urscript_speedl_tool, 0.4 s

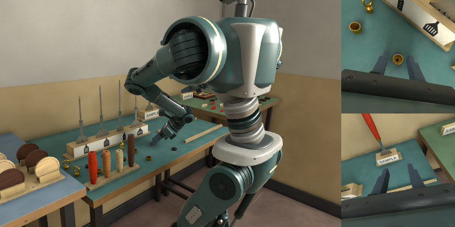R 102 294 1394, -60 50 63, 72 0 69, 42. L -59 483 1107, -70 70 14, 20 0 98, 42. Base. Camera 502, 1 30 95, 100 -4 0

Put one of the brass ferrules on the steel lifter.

speedl(in_tool([0.000, 0.000, 0.000, 0.00, 0.00, 0.00]), a=5) # right
rq_move(157) # right
speedl(in_tool([0.000, 0.000, 0.000, 0.00, 0.00, 0.00]), a=5) # left
rq_move(250) # left
set_base([0.000, 0.000, 0.000])
